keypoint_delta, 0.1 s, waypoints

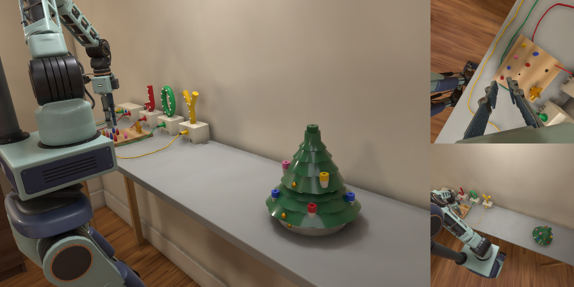R -438 341 1353, 0 100 1, 6 -1 100, 27. Base. Camera 438, -3 32 95, 100 8 0

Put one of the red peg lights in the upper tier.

R502539499 B500500500
